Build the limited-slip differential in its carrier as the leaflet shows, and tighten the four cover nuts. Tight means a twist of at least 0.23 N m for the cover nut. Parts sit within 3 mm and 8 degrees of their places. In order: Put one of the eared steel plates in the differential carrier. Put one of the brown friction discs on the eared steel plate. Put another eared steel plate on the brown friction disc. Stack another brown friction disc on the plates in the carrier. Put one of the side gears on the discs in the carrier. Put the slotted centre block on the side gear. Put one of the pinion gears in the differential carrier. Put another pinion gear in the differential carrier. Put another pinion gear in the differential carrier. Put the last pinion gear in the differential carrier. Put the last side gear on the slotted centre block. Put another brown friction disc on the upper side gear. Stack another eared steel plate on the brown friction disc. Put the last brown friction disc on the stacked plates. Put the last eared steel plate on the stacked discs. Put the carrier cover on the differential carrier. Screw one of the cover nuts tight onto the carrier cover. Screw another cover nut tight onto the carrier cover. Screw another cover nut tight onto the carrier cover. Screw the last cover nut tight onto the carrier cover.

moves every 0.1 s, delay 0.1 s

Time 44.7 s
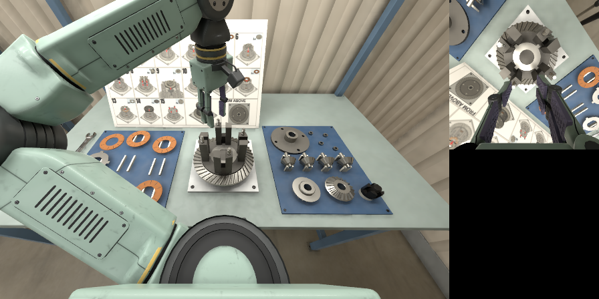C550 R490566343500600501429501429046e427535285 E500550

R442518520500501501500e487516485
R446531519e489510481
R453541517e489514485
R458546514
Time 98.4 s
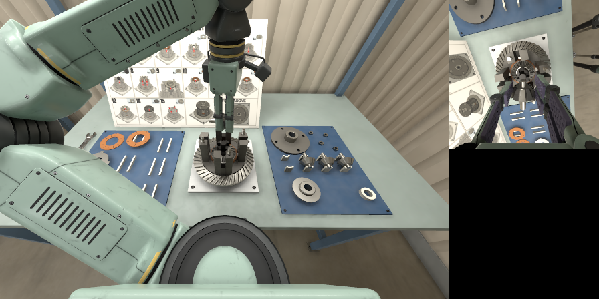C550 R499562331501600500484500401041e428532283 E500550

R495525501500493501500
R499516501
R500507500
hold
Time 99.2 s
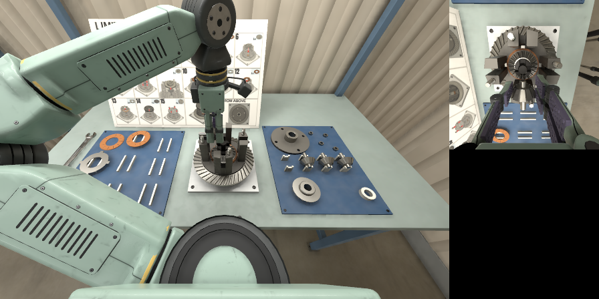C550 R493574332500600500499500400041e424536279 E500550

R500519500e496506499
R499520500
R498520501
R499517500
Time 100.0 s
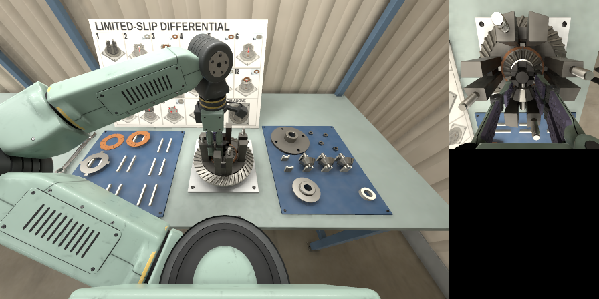C550 R493588332500600500499500400041e421541279 E500550

hold
hold
R500500499500500500510
R500500499500500500505
hold
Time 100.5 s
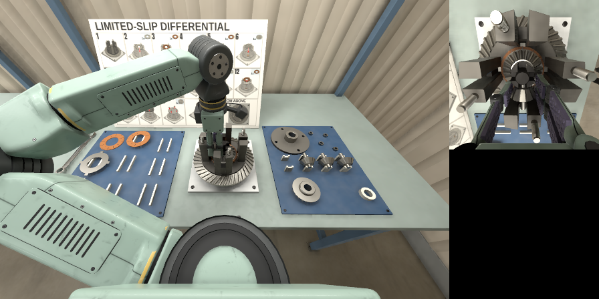C550 R493589332500600500499500400043e421542279 E500550

hold
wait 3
R500486500
R500470500
R502456499500502500500
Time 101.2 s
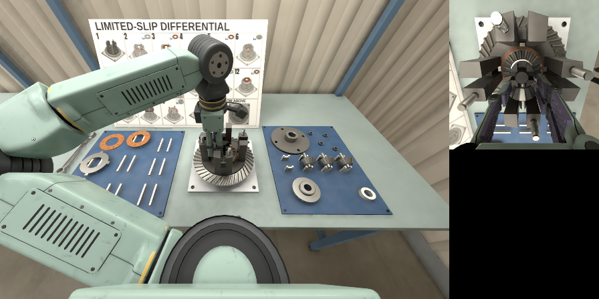C550 R493586332500600500499500400046e422541279 E500550

R508450499500505500504
R528463498500517500500
R550479497500528501500e526486538
R563494496500534501500e533489547
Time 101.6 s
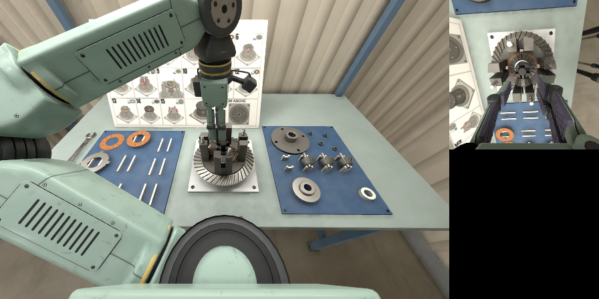C550 R496569332501600500493500400048e427534283 E500550

R564501495500535500500e536493548
R566506494500536499500e540498551
R565512495500536499500e546514560
R562521495500535500500e548523558
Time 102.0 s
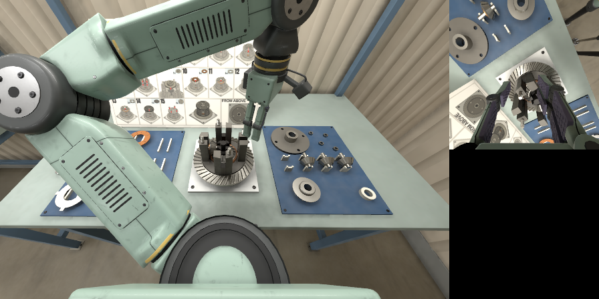C550 R525567329500600500440500420050e442530303 E500550

R558530496500535499500e548522548
R557535495500535499500e547519539
R554536495500534499500
R550534496500532499500
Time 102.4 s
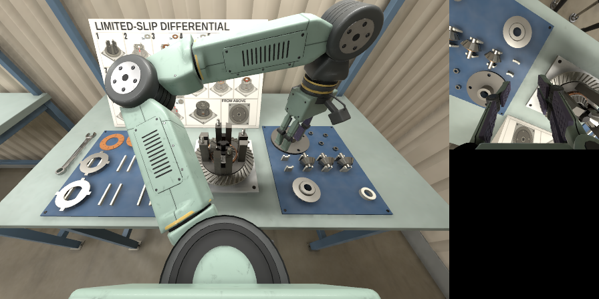C550 R550578327499600500409499460050e463538325 E500550

R543529497500527499500
R534523498500519499500
R524517499500511499500
R512509500501505499500
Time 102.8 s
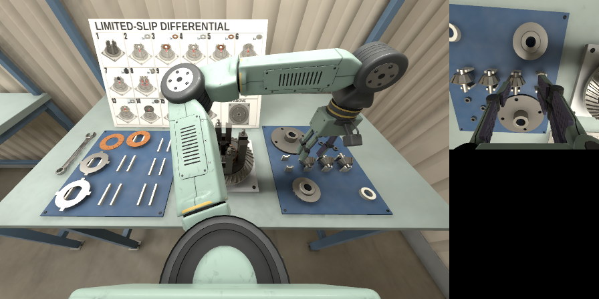C550 R569591325499600499400499498050e481546334 E500550

hold
hold
hold
R500508500500499500500
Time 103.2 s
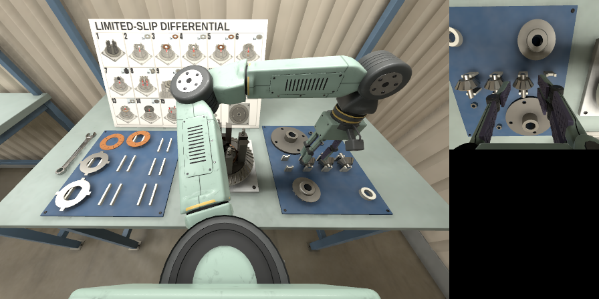C550 R572593325500600500400500502050e484547335 E500550

R500515501
R500518501499499500500
R500517500
R500515500
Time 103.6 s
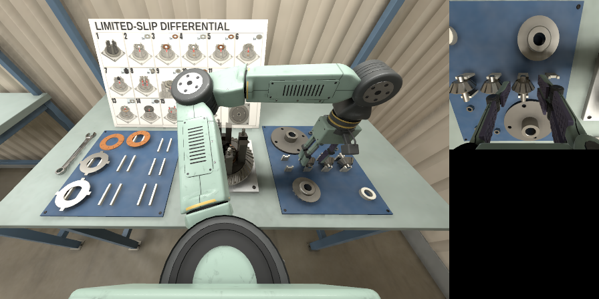C550 R572598326500600500400500501050e483549336 E500550

R500511500
R500507500
R500504500
hold
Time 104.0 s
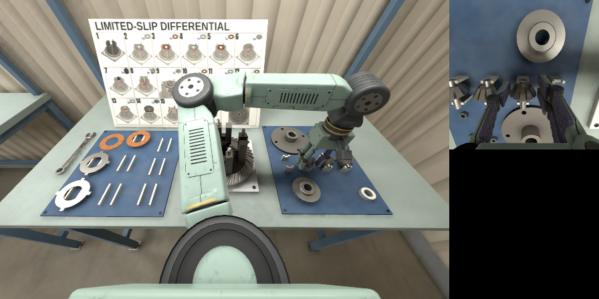C550 R572603326500600500400500501050e483551336 E500550

hold
R500500500500500500486
hold
hold
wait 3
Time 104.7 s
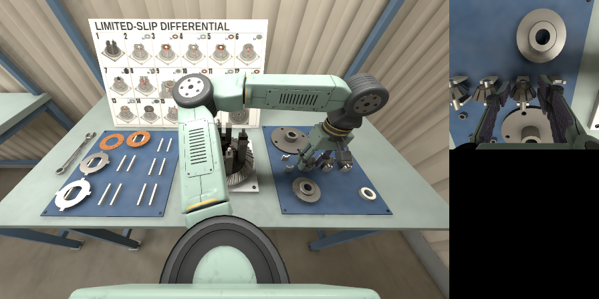C550 R572603326500600500400500501048e483552336 E500550

hold
hold
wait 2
R500499500500500500490
R500495500
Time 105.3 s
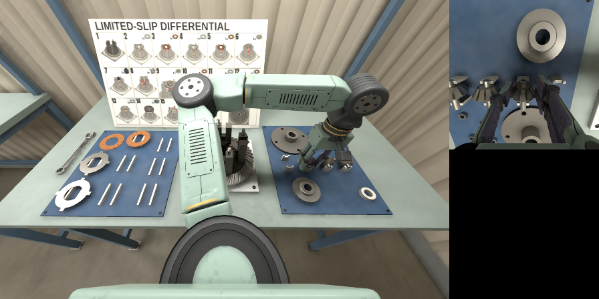C550 R572603326500600500400500501041e483552336 E500550

R500489500
R500480500
R500472500
R500469499
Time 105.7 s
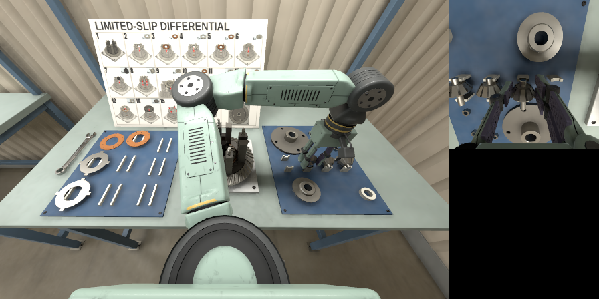C550 R572599326500600499400500501041e483550336 E500550

R500471500
R500482500
hold
hold
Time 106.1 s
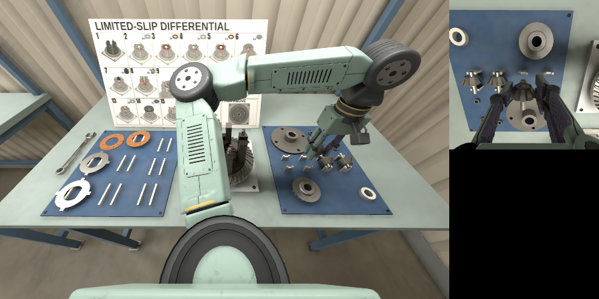C550 R572588326500600499400500501041e484545334 E500550

hold
R491492500501495500500
R482485500501489500500
R475480501500477499500
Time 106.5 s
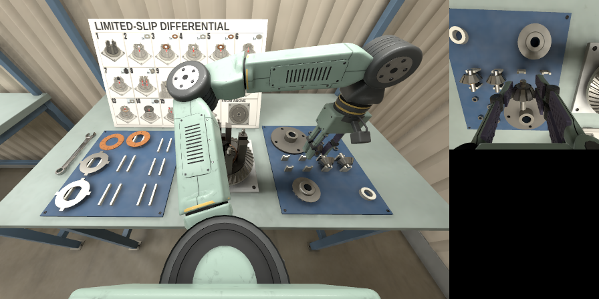C550 R569586326500600500400500496041e483544334 E500550

R473478501499465500500
R471477501500458500500
R470476500500456501500e473486482
R468475500500454500500e472488481
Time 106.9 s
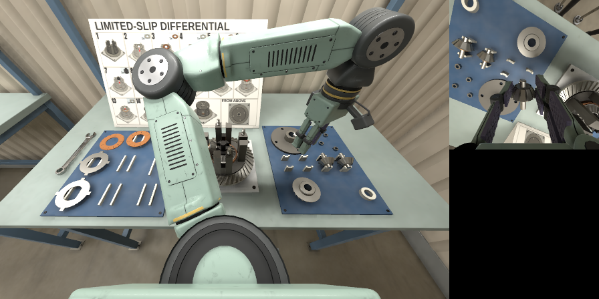C550 R558577326500600500415501447041e471536327 E500550

R469476501499455500500e474491482
R468476501500455501500e474491480
R467478501500455501500e474487475
R465481501500455501500e473492477
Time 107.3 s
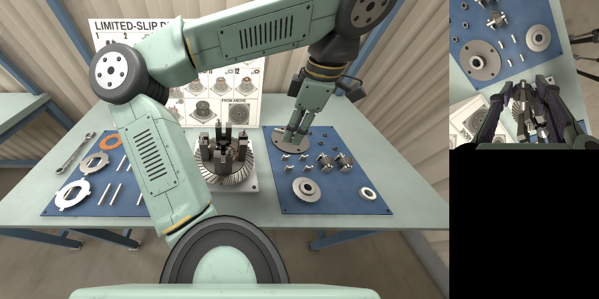C550 R544567326500600500466500406041e459532319 E500550

R463485500500454500500e471496475
R462491501500455500500
R461495501499454500500e470496468
R461497500499454501500e472502472
